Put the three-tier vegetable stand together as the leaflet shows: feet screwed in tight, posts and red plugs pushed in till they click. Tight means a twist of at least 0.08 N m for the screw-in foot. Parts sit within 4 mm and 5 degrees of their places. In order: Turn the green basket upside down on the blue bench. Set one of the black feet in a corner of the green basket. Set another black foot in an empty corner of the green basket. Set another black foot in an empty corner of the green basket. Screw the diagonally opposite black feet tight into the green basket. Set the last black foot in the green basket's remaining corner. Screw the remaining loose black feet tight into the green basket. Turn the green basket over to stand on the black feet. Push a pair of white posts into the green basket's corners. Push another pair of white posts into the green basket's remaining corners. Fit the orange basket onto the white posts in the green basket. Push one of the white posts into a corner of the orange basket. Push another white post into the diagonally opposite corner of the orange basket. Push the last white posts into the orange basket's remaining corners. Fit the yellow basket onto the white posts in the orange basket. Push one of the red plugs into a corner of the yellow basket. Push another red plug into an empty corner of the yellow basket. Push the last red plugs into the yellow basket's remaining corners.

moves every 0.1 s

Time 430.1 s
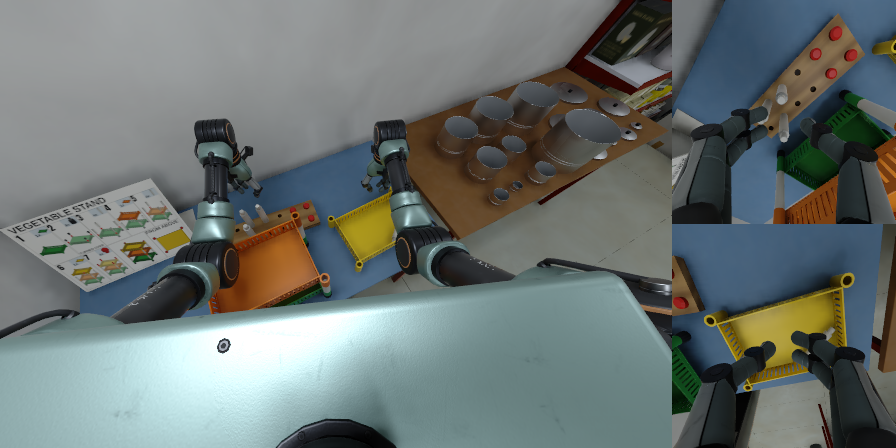C563 R535665372501600499596500526022t500479646i512519647m488519647e546613293 L426656362500600500590500456036t500527645i512474646m488474647e434611284

R528528485497518498500
R530531483497519498500
R531530484498519497500i500501500
R531531483497519497500
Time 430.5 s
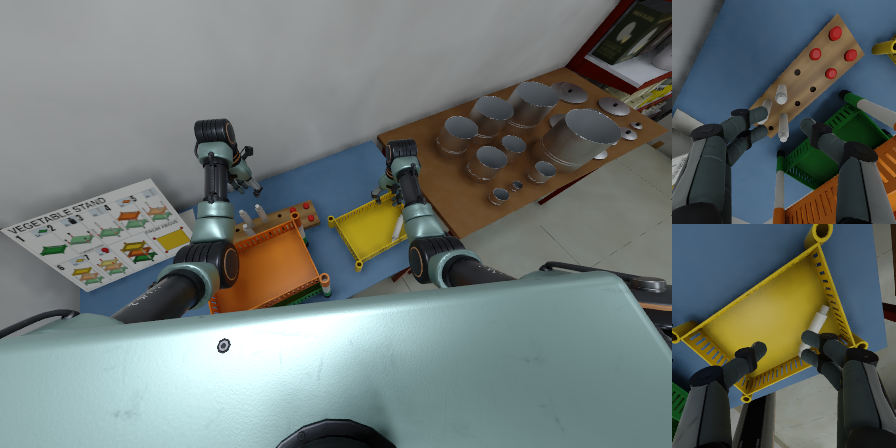C563 R547678365504600494600496499038t500472646i512527647m488527647e554617289 L426656362500600500590500456036t500527645i512474646m488474647e434611284

R531530483497519497500
R530530483498519497500
R528527485498517497500
R521520488498513498500
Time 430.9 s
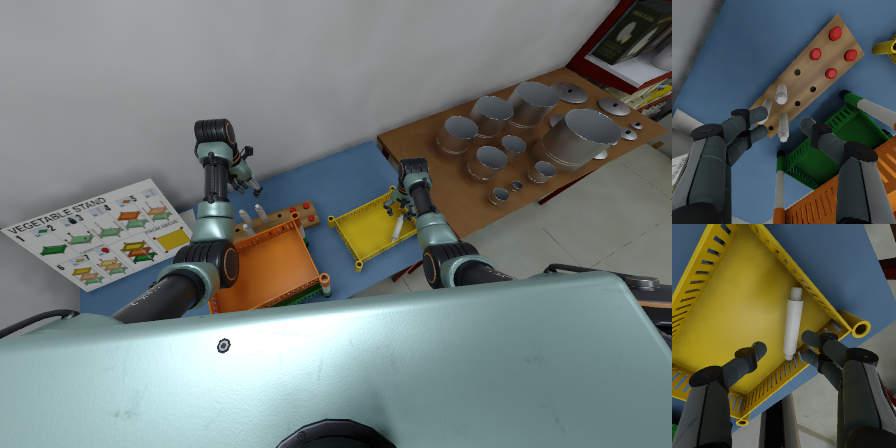C563 R560692358505599489596492472038t500472646i512527647m488527647e561618287 L426656362500600500590500456036t500527645i512474646m488474647e434611284

R514513492499509499500
R507506496 L499499499
R502502497500501500500
hold
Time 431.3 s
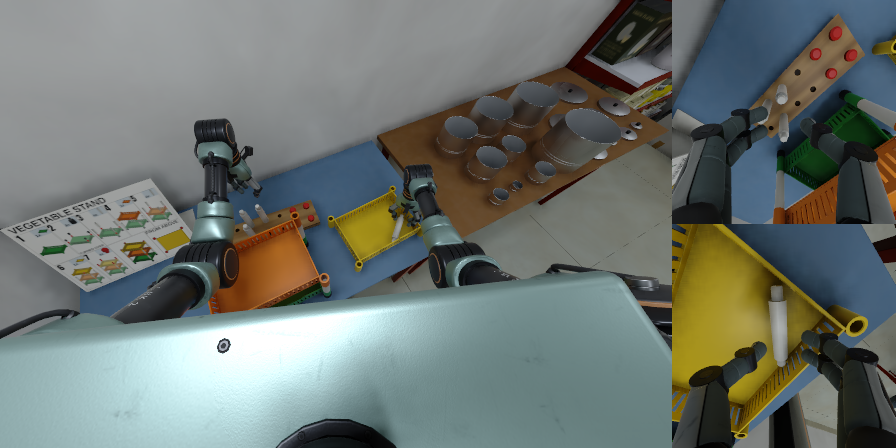C563 R564696356505599487593490464038t500472646i512527647m488527647e563618286 L425655362500600500590500456036t500527645i512474646m488474647e434611284

hold
hold
R500510499
R499521498
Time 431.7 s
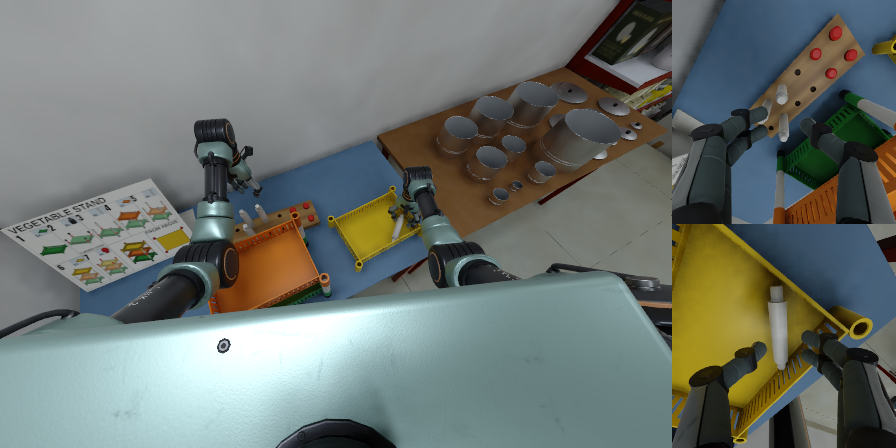C563 R564699356505599487593490464038t500472646i512527647m488527647e563618287 L425655362500600500590500456036t500527645i512474646m488474647e434611284

R499523498
R499518499
R499516499
R500515498
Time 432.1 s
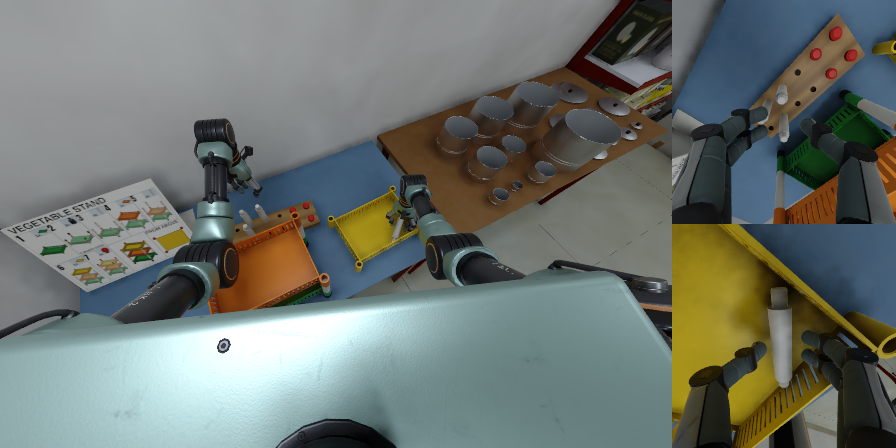C563 R564708356505599487593490464038t500472646i512527647m488527647e562615291 L426655362500600500590500456036t500527645i512474646m488474647e434611284

R500508499
hold
hold
Rt500504500i500496500m500496500
Rt500512500i500488500m500488500
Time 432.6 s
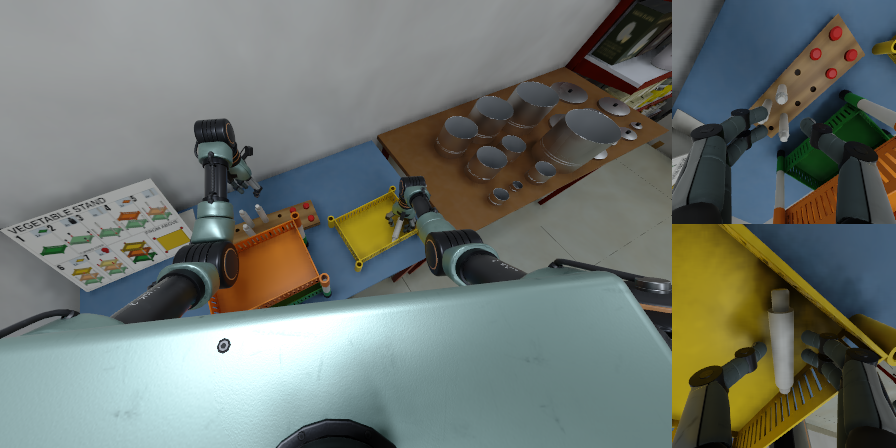C563 R564709356505599487593490464037t500473646i512526647m488527647e561614293 L426655362500600500590500456036t500527645i512474646m488474647e434611284

Rt500512500i500488500m500488500
Rt500506500i500495500m500495500
Rt500509496i500493497m500494497
Rt500521490i500484493m500486494
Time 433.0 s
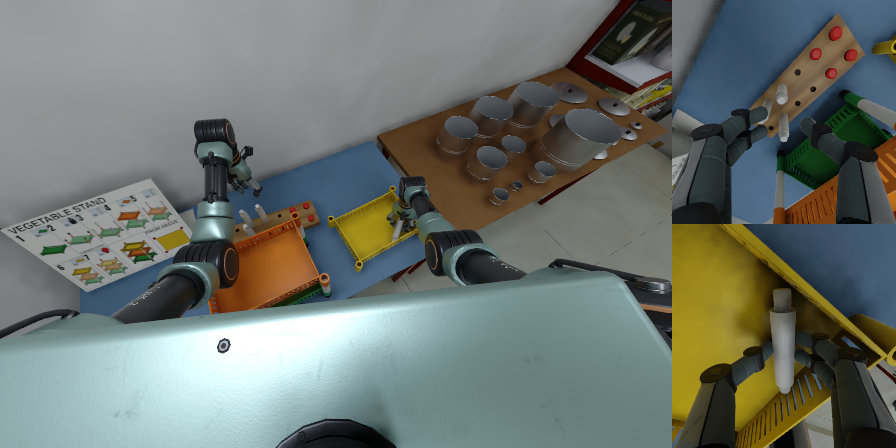C563 R564709356505599487593490464021t500481646i512519647m488518647e561614293 L426656362500600500590500456036t500527645i512474646m488474647e434611284

Rt500530483i500476489m500477490
Rm500478490
Rt500529484i500475489m500476490
hold
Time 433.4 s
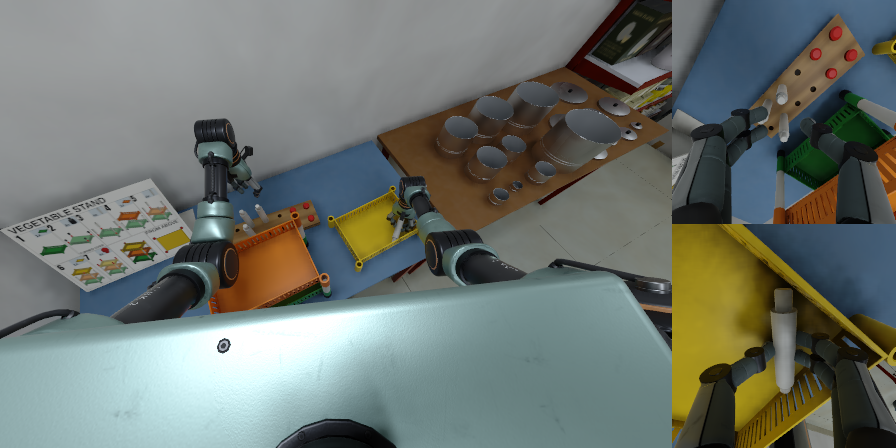C563 R564709356505599487593490464018t500483644i512518646m488517646e561614293 L426656362500600500590500456036t500527645i512474646m488474647e434611284

hold
hold
R500489499
R500478499
R500470498
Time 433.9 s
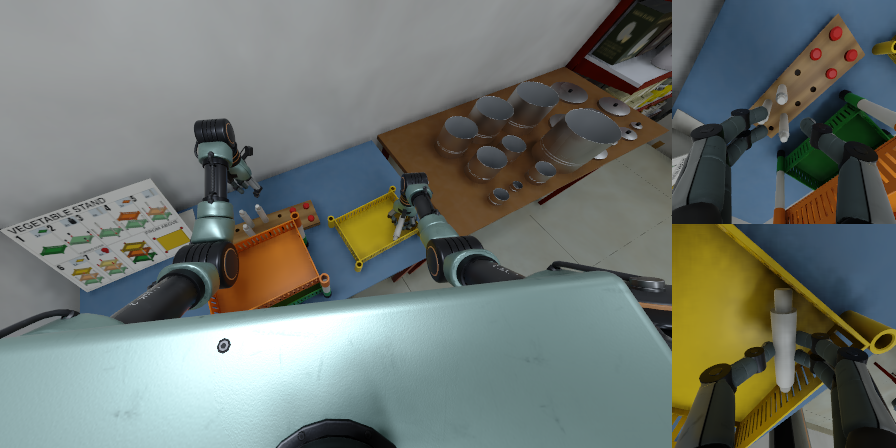C563 R564703356505599487593490464018t500483644i512518646m488517646e562616290 L426656362500600500590500456036t500527645i512474646m488474647e434611284

R499466497
R491464493501495506500
R482464488501489512500
R476468482503482517500
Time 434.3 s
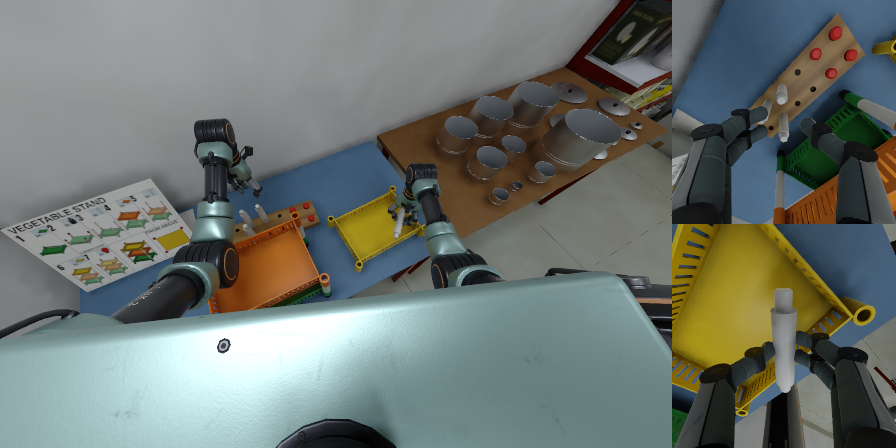C563 R559688353495599490597502475018t500483644i512518646m488517646e565621281 L426656362500600500590500456036t500527645i512474646m488474647e434611284

R474474478505476520500
R475478476507474520500
R475476476508473519500
R475474476509473518500
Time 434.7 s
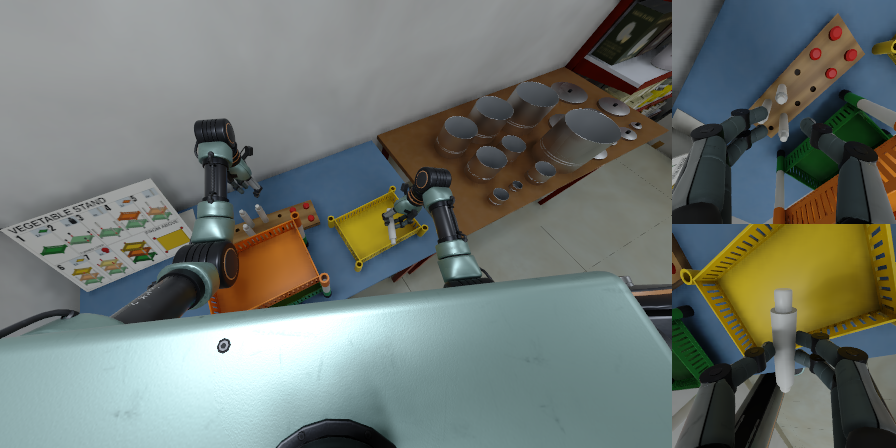C563 R549679344473596493596527509018t500483644i512518646m488517646e571624269 L425655362500600500590500456036t500527645i512474646m488474647e434611284

R475474475510473518500
R475473473511473518500
R474472472511473517500
R473470472512473517500
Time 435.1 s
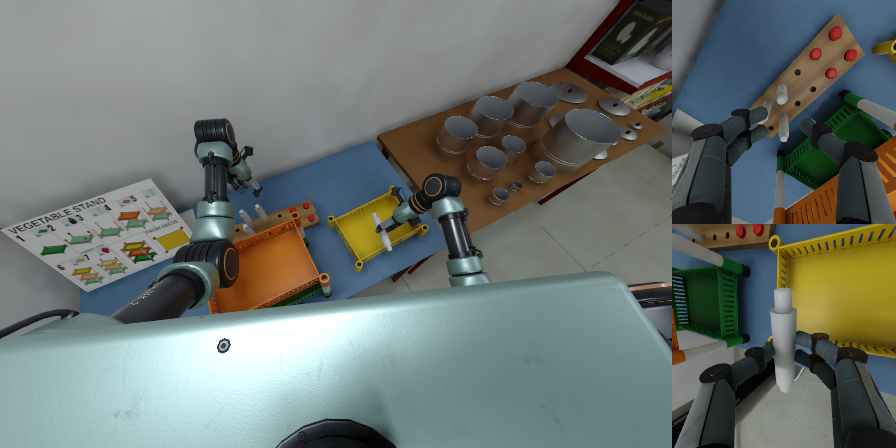C563 R535666332450586493570545556018t500483644i512518646m488517646e576625259 L425655362500600500590500456036t500527645i512474646m488474647e434611284

R473471473513475517500
R472470471513475518500
R471470472513476518500
R470469472514477519500
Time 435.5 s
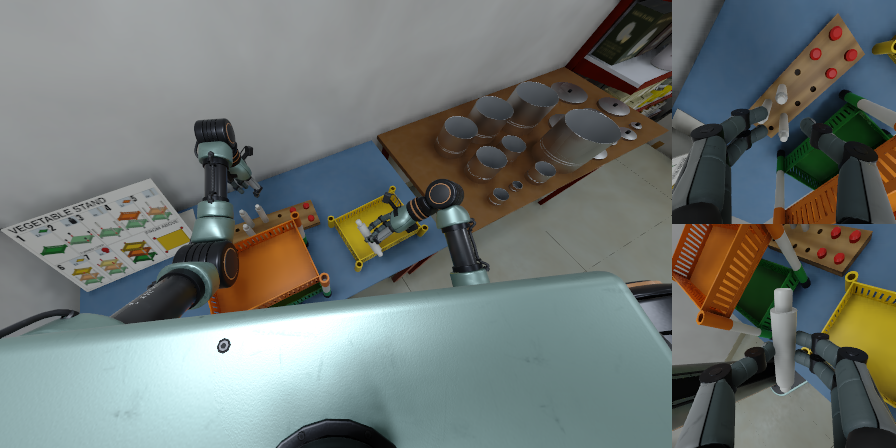C563 R523652320433573487531543585018t500483644i512518646m488517646e577626251 L425655363500600500590500456036t500527645i512474646m488474647e434611284

R470469473514478521500
R470469473514479522500
R468470474515481523500
R466471474514483526500t500528485i500474488m500476489
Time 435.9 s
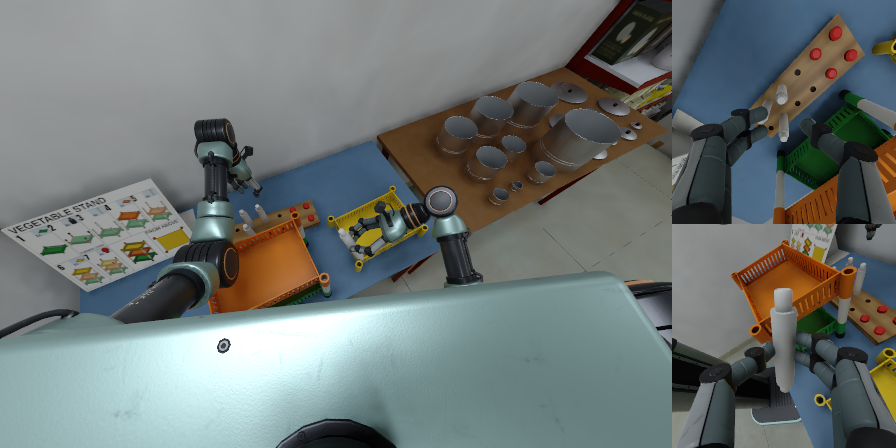C563 R508639308417551479491526596018t500483644i512518646m488517646e572627245 L425655363500600500590500456036t500527645i512474646m488474647e434611284

R466472472513485527500
R467477469511490528500
R470482467508494528500
R480488471504497521500
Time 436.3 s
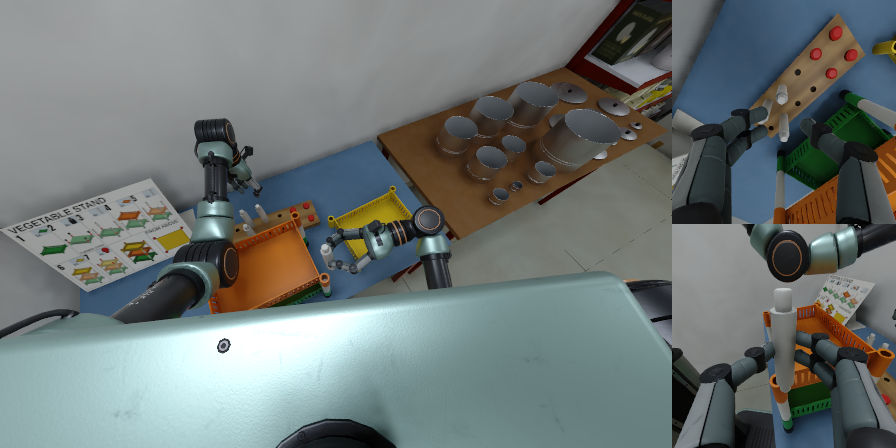C563 R496630296406522472473506596018t500483644i512518646m488517646e560627234 L426656363500600500590500456036t500527645i512474646m488474647e434611284

R489494477502499514500
R495498486501500507500
R498499494500500503500
hold
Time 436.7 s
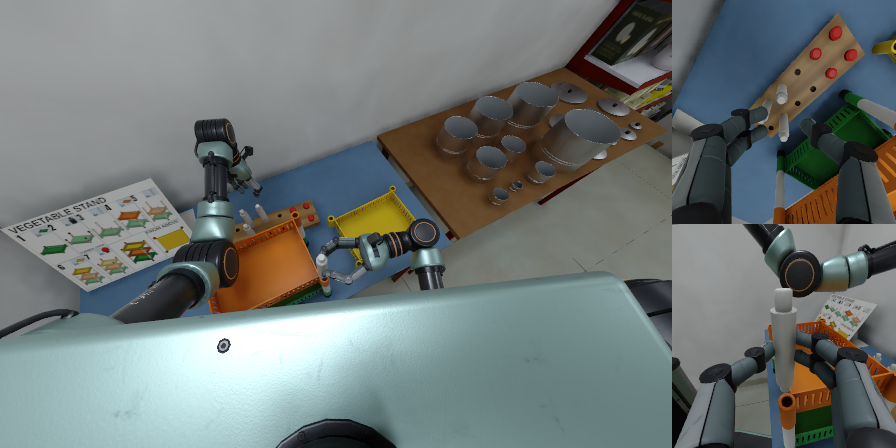C563 R493628290404509472472500596018t500483644i512518646m488517646e556626227 L426656363500600500590500456036t500527645i512474646m488474647e434611285

hold
hold
hold
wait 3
R501500499
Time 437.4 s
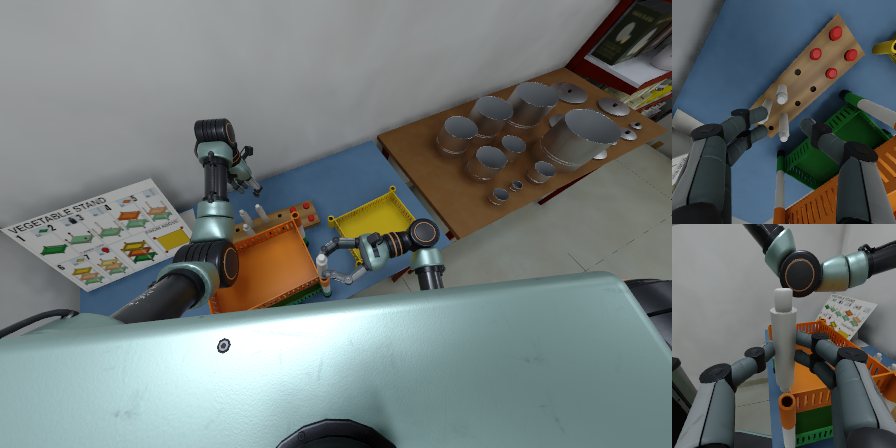C563 R493628290405510472472500596018t500483644i512518646m488517646e556626227 L426656363500600500590500456036t500527645i512474646m488474647e434611285

hold
hold
hold
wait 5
R500503498503500499500
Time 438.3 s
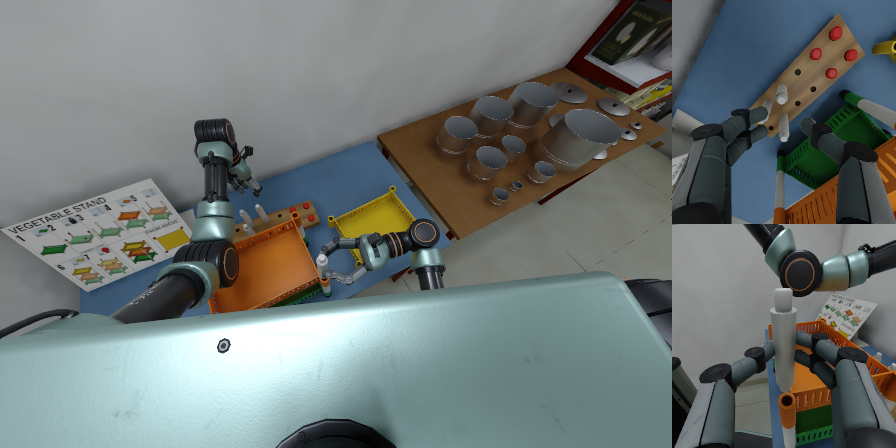C563 R493628290405510472472500596018t500483644i512518646m488517646e556626227 L426656363500600500590500456036t500527645i512474646m488474647e434611285

R500506498504500498500
R500508498503500498500
R500510498
R500510499
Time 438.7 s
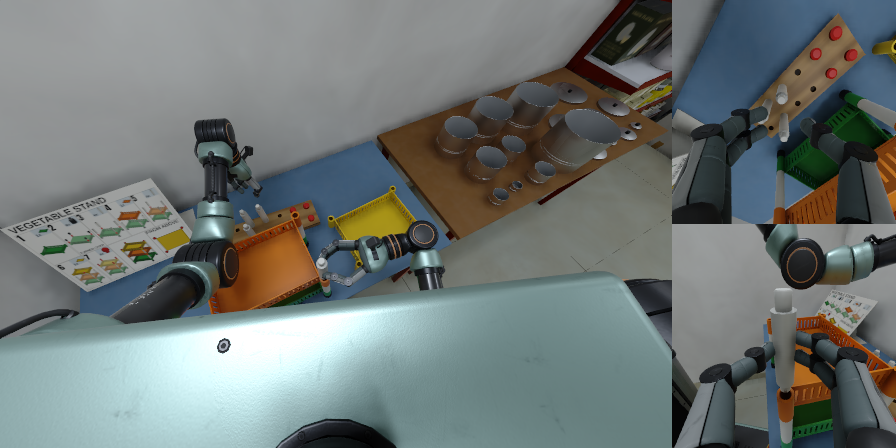C563 R493632290405513472472497596018t500483644i512518646m488517646e556625227 L426656363500600500590500456036t500527645i512474646m488474647e434611285

R500509499
R500508499
R500508499
R500508499
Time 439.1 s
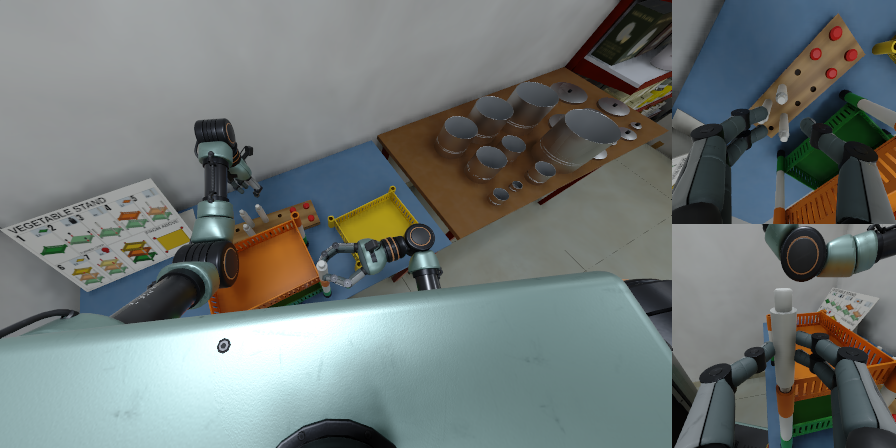C563 R493636290405513472472497596018t500483644i512518646m488517646e556625227 L426656363500600500590500456036t500527645i512474646m488474647e434611285

R501507499
R501504499
hold
hold
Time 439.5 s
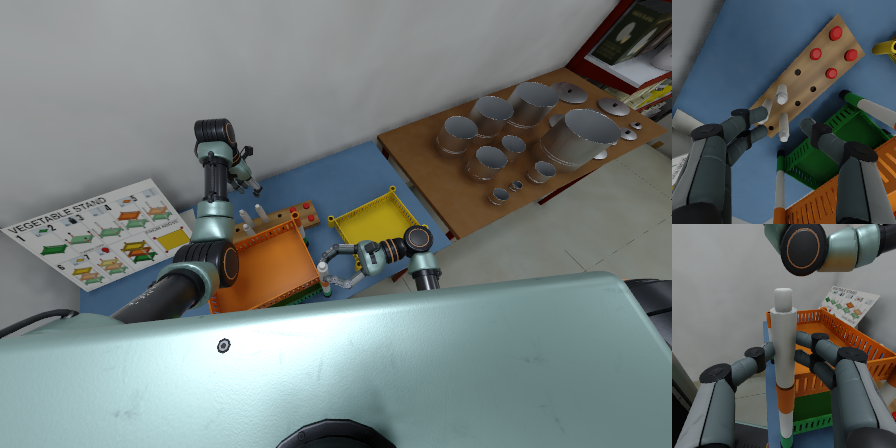C563 R493638290405513472472497596018t500483644i512518646m488517646e556625227 L426656363500600500590500456036t500527645i512474646m488474647e434611285

hold
R500503499
R500508499
R500508499
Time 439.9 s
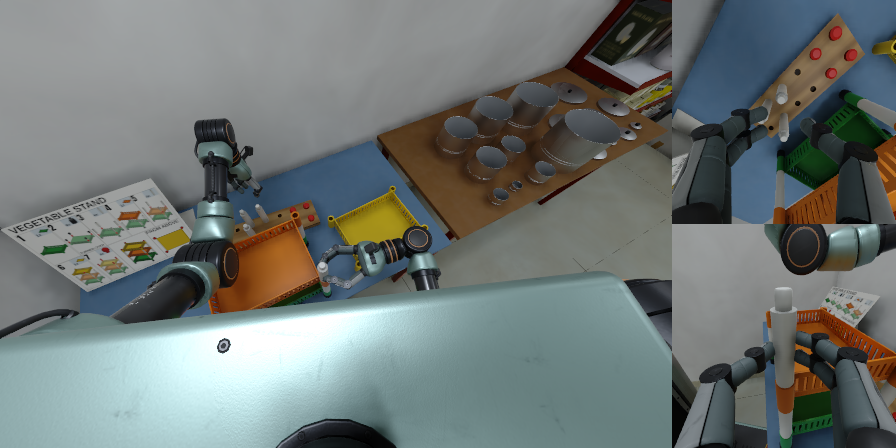C563 R493639290405512472472496596017t500483644i512518646m488517646e556626227 L425655363500600500590500456036t500527645i512474646m488474647e434611285

R500509499
R500509499t500527486i500473487
R500508499t500529484i500475489
R500503499
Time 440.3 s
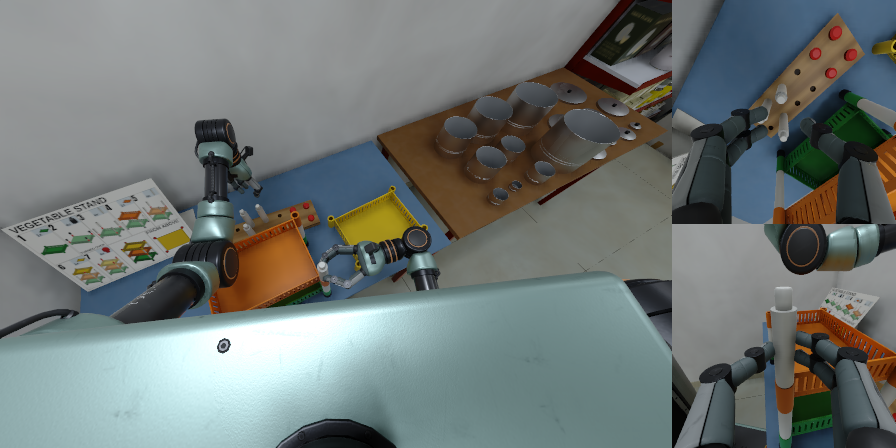C563 R493639290405512472472496596017t500483644i512518646m488517646e556626228 L425656363500600500590500456036t500527645i512474646m488474647e434611286

R500498499
R500496499
R500494499
R500494499
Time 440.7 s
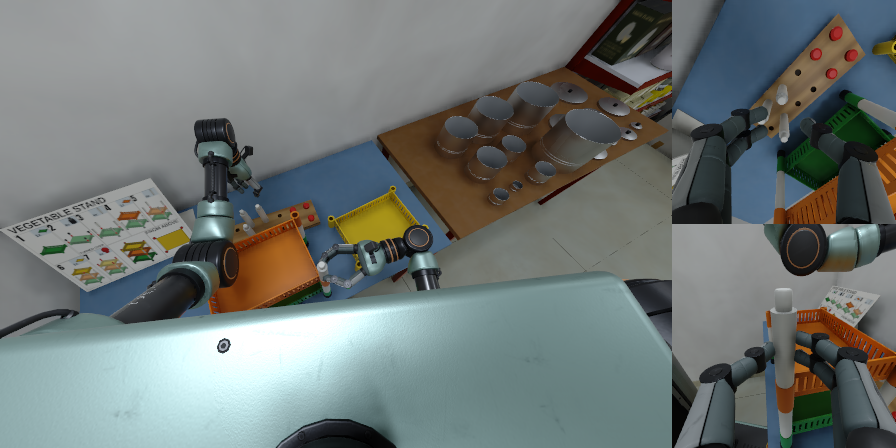C563 R493638290405513472472497596017t500483644i512518646m488517646e556625227 L426655363500600500590500456036t500527645i512474646m488474647e434611285

R500496498
hold
hold
hold
R501501499
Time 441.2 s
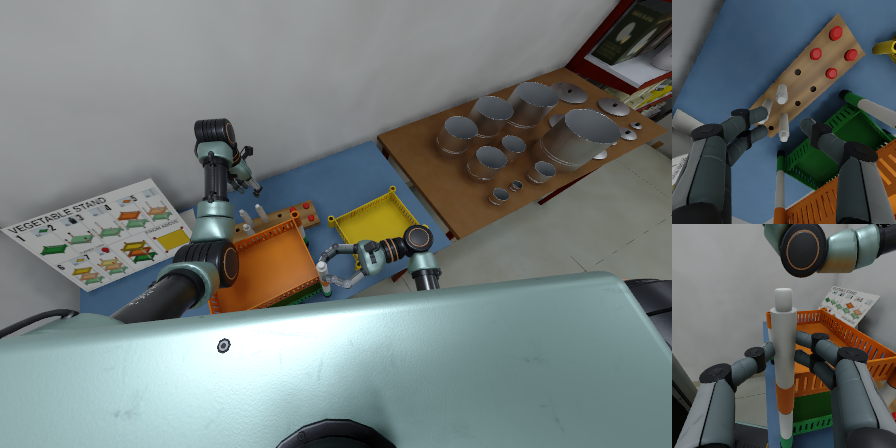C563 R493637290405513472472497596017t500483644i512518646m488517646e556625227 L426656363500600500590500456036t500527645i512474646m488474647e434611285

R501503499
R501503499
R500503499t500523489i500481493m500482493
Rt500508497i500493498m500494498
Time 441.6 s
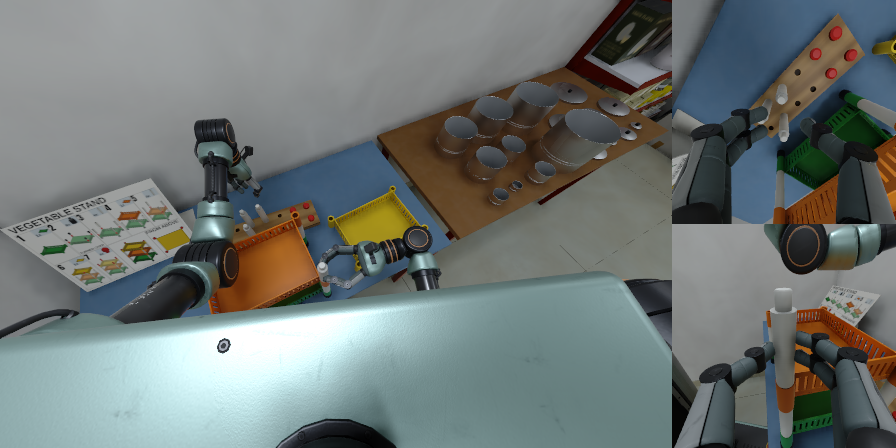C563 R493639290405513472472497596018t500483644i512518646m488517646e556625227 L425655363500600500590500456036t500527645i512474646m488474647e434611285

Rt500499500i500501500m500501500
R500499499t500498500i500502500m500502500
Rt500497500i500503500m500503500
Rt500497500i500504500m500504500
Rt500493500i500505500m500506500
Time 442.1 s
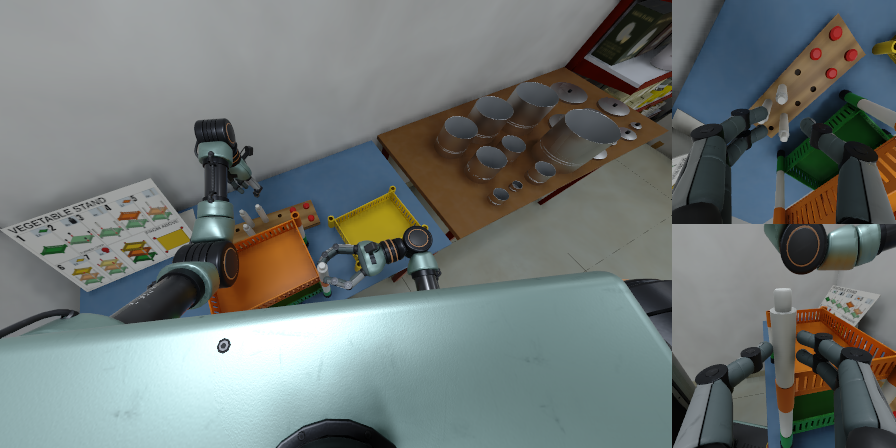C563 R493639290405513472472497596025t500479645i512522647m488521646e556625227 L426656363500600500590500456036t500527645i512474646m488474647e434611285

hold
Rt500496501
hold
R508499501 L494505496500499500500
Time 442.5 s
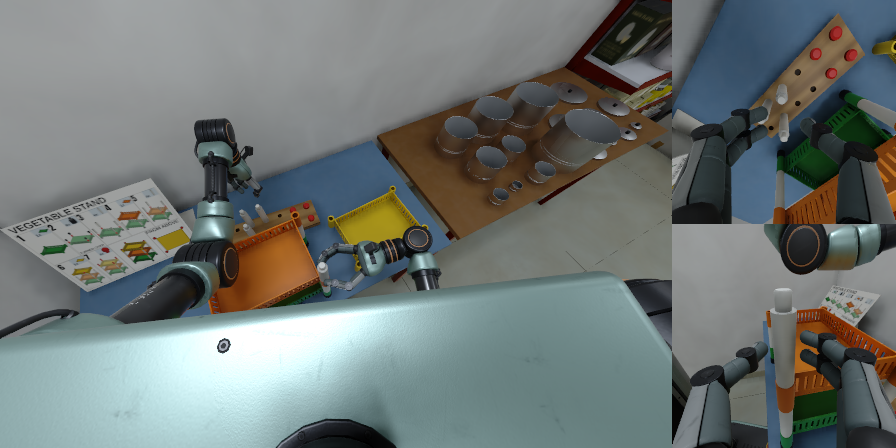C563 R493639290405513472472497596035t500473646i512526647m488526646e556625227 L425656363500600500590500456036t500527645i512474646m488474647e434611285

R520497505 L486514493500498500500
R525496506 L479522490500497500500
R523496506 L473527489500497500500
R516497503 L474526489500497500500
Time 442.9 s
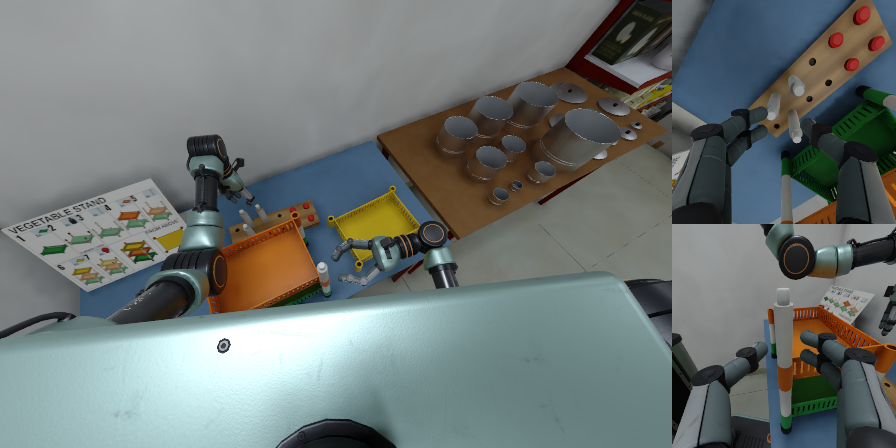C563 R502638293405513472472497596035t500473646i512526647m488526646e569625230 L417665359500600499591500459036t500527645i512474646m488474647e428613281

L481518492501497500500
L489510495
L495504497
hold
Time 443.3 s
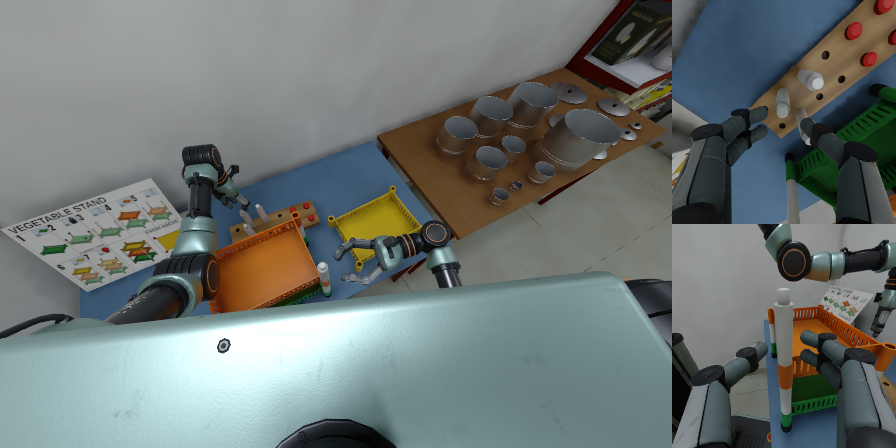C563 R503637293405513472472497596035t500473646i512526647m488526646e571625231 L411670357500600500592500462036t500527645i512474646m488474647e425614279

hold
L500507498
L499516498
L498524498
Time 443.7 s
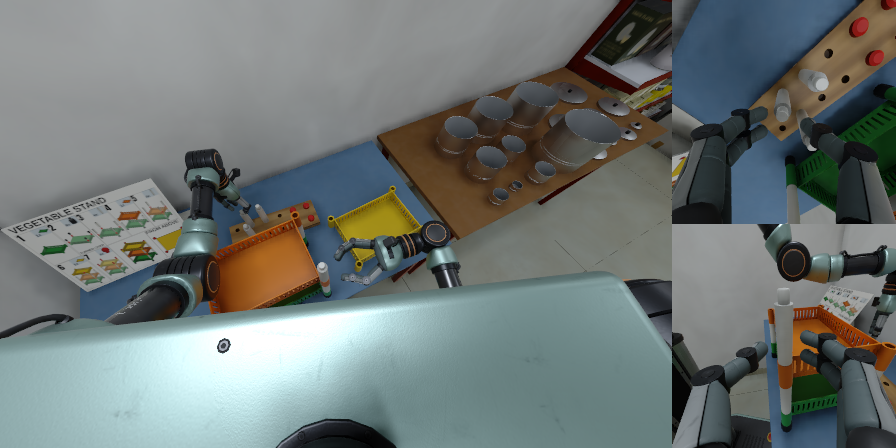C563 R503637293405513472472497596035t500473646i512526647m488526646e571625230 L411675357500600500592500462036t500527645i512474646m488474647e424614278

L499527499t500496500i500504500m500505500
L500525499t500488500i500512500m500512500
L501519499t500488500m500512500
L501511499t500497499i500502499m500503499
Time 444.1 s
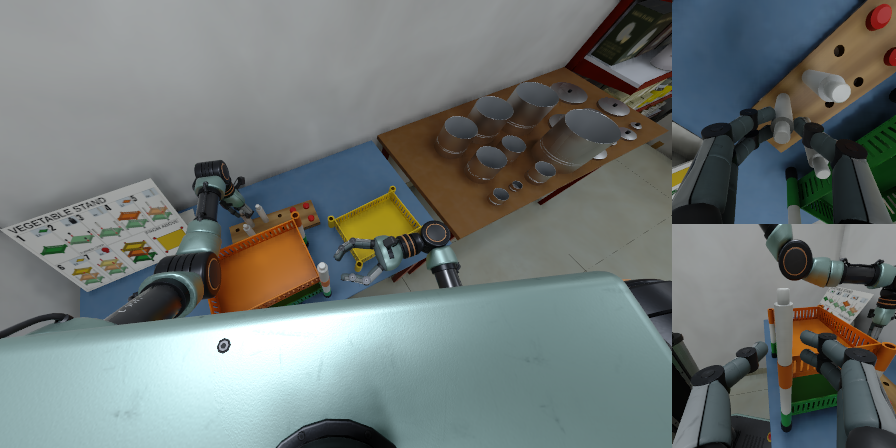C563 R503637293405513472472497596035t500473646i512526647m488526646e571625230 L411686357500600500592500462018t500518646i512483647m488483647e425613279

Lt500487495i500510497m500511496
Lt500476488i500518493m500518492
Lt500471484i500523490m500523490
Lt500472484m500523490
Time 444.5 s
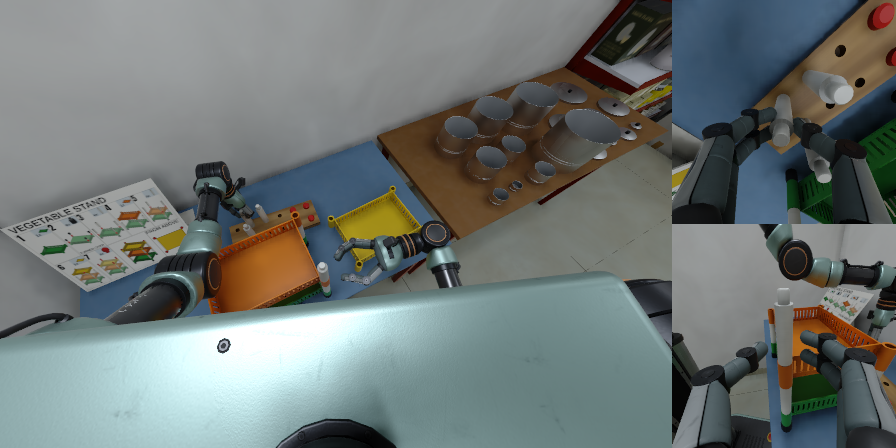C563 R503637293405513472472497596035t500473646i512526647m488526646e571625230 L411686357500600500592500462014t500515644i512484646m488485646e425613280

L500499499i500523490
L500497499
L500488499
L499477499
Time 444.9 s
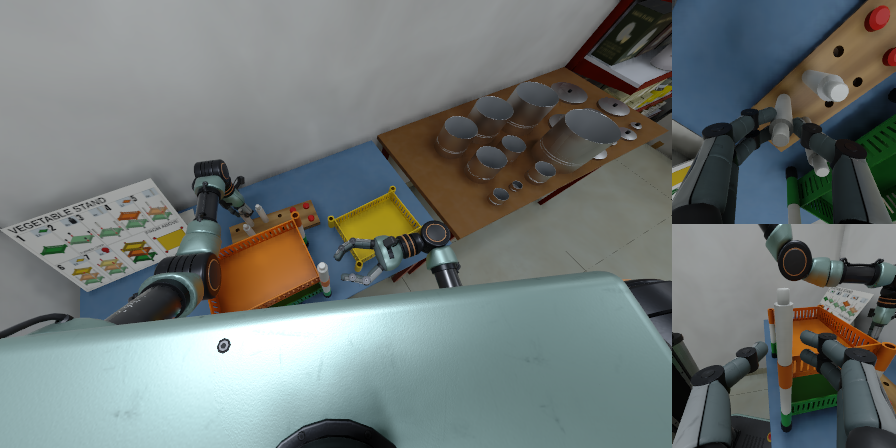C563 R503637293405513472472497596035t500473646i512526647m488526646e571625230 L411684357500600500592500462014t500515644i512484646m488485646e425614279

L495468497501497500500
L489463494503492500500
L479459489507484500500
R500499499 L472458484510478500500
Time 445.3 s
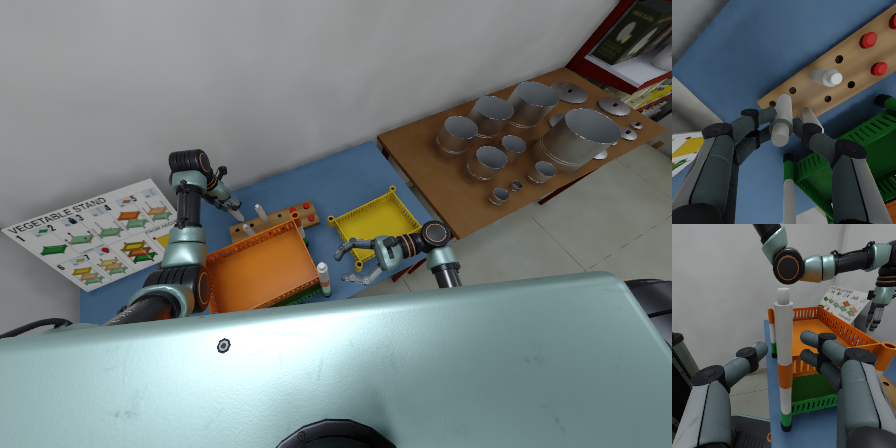C563 R503637293405513472472497596035t500473646i512526647m488526646e571625230 L404667354499600508598503479014t500515644i512484646m488485646e419616273

L476458479510478499500t500473485i500524489m500524489
L484455476510479498500
L493455473509482498500
L502455469508486498500
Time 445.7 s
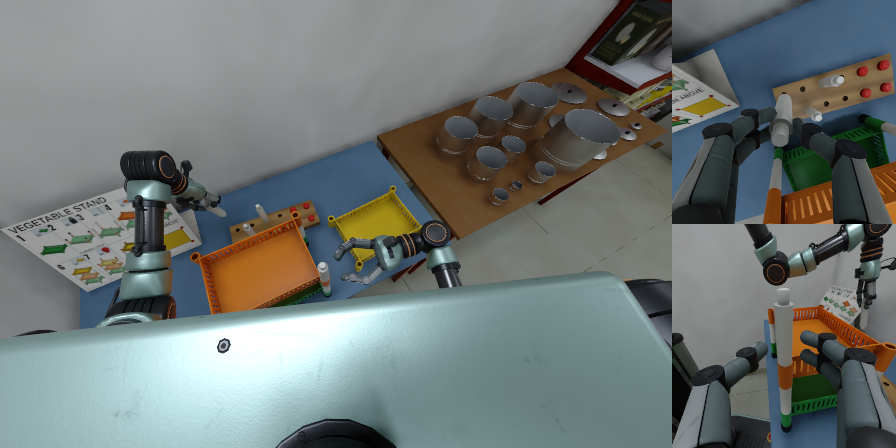C563 R503637293405513472472497596035t500473646i512526647m488526646e571625231 L398650345497598521600502505014t500515644i512484646m488485646e406618258

L511459466506489498500
L516463464504491498500
L519468463503494498500
L520473465502496498500
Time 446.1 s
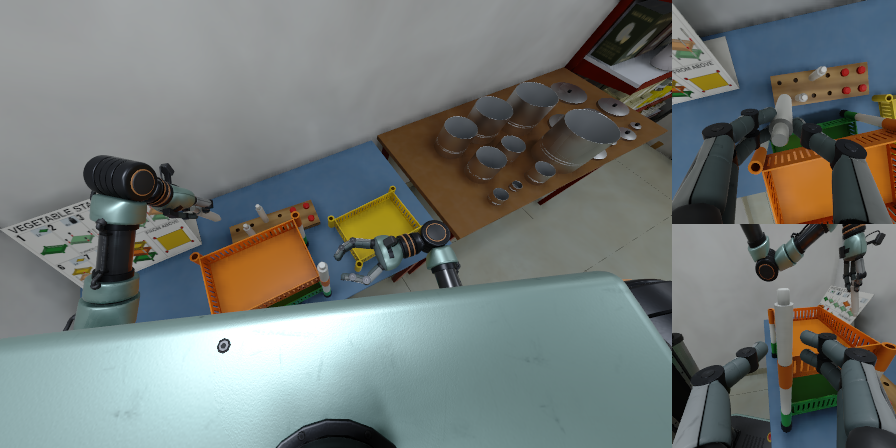C563 R503637293405513472472497596035t500473646i512526647m488526646e571625231 L405632328496596529598498520014t500515644i512484646m488485646e395615245

L518480471501497498500
L513487479
L507493490
hold
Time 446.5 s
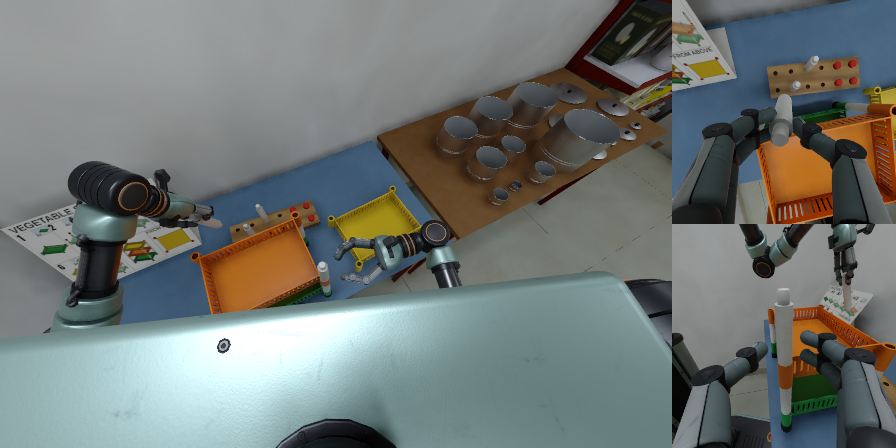C563 R503637293405513472472497596035t500473646i512526647m488526646e571625231 L410627321496596529598497521014t500515644i512484646m488485646e390612239

L501499499
hold
L500498499
R501494498e500495500 L500494499e499494500
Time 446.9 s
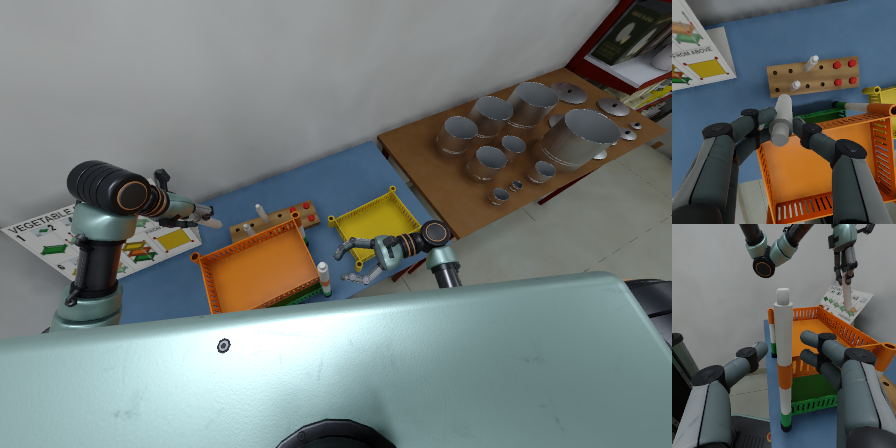C563 R503637293405513472472497596035t500473646i512526647m488526646e571625231 L410627321497596529598497521014t500515644i512484646m488485646e390611239

R501486499e500487500 L501486499e500487500
R501480499e500480500 L501480499e500481500
R501481499e500480500 L501480499e501480499
R501486499e500485500 L500485499e501485499
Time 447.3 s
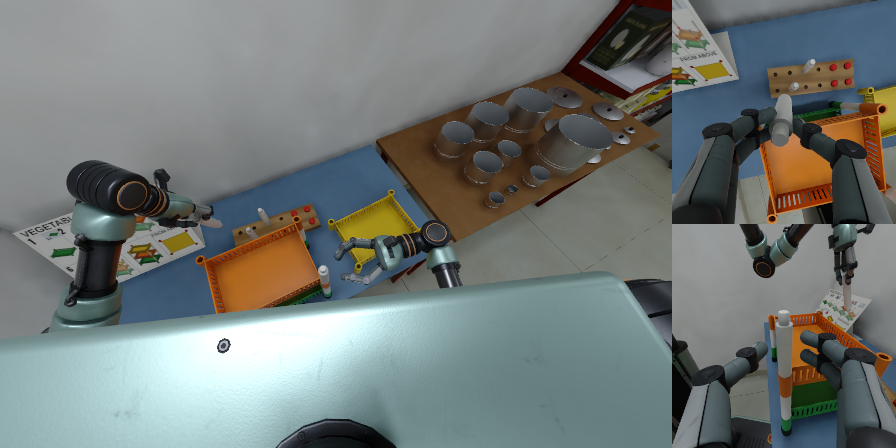C563 R504638293405513472472497596035t500473646i512526647m488526646e571626231 L410627321497596529598497521014t500515644i512484646m488485646e390612239

R500493499
hold
L501499499
hold
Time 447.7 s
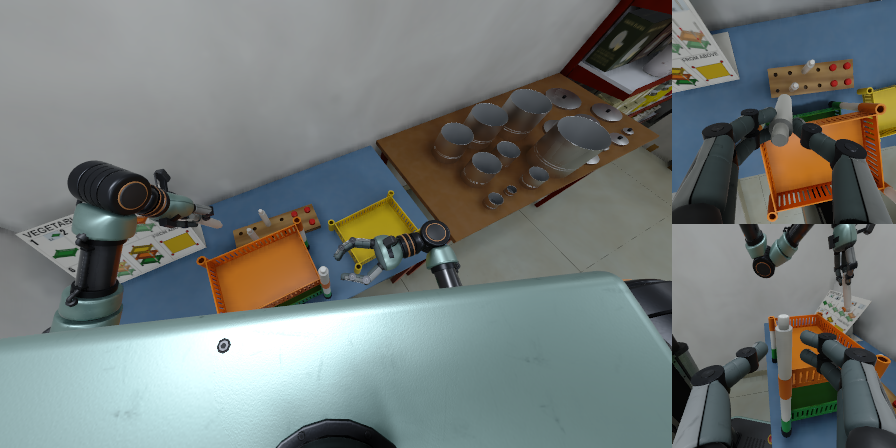C563 R503637293405513472472497596035t500473646i512526647m488526646e571625231 L410628321497596529598497521014t500515644i512484646m488485646e390611239

hold
L495498487496500499500
L489498475490500499500
L484498468487500499500
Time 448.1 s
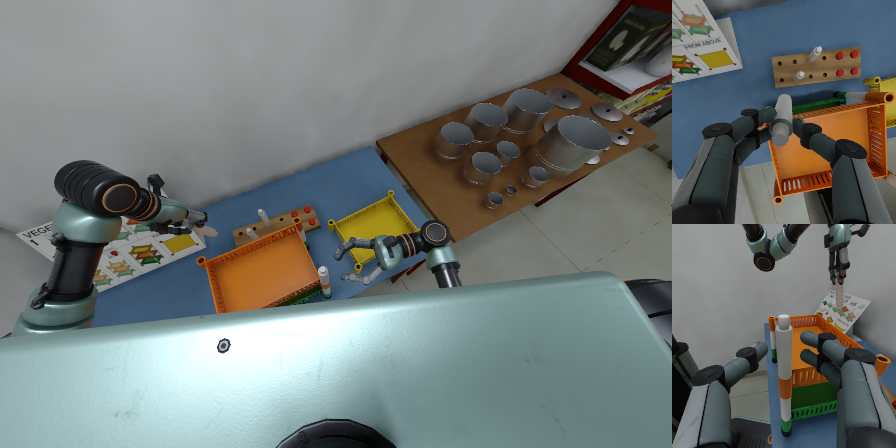C563 R503637293405513472472497596035t500473646i512526647m488526646e571625231 L407627314498598520598498522014t500515644i512484646m488485646e382605237

L482499465486500498500
L483499467487500498500
L487498473489500498500
L493498482492500499500
